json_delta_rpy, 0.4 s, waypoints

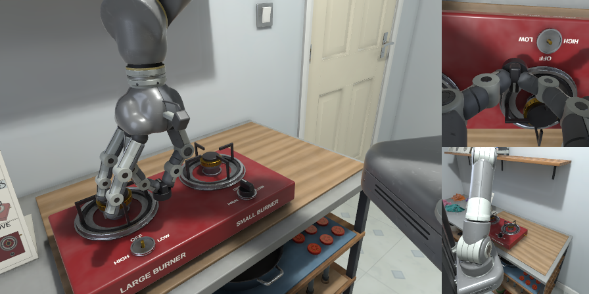R 194 529 1009, -2 4 -100, -50 86 4, 6, tips 0 -17 175, 30 100 175, 0 12 176, -30 95 176. Base. Camera -275 455 1289, 90 -8 -43, -12 -99 -6

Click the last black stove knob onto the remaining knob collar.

{"arm": {"position": {"x": -50.1, "y": 42.3, "z": -14.9}, "rotation": {"roll": 0.3, "pitch": 0.1, "yaw": 0.1}, "grip": 0.00, "thumb": {"thumb_x": 0.0, "thumb_y": 20.5, "thumb_z": -9.2}, "index": {"index_x": 0.0, "index_y": -0.4, "index_z": 0.2}, "middle": {"middle_x": 0.0, "middle_y": -28.7, "middle_z": -15.6}, "ring": {"ring_x": 0.0, "ring_y": 0.1, "ring_z": -0.1}}}
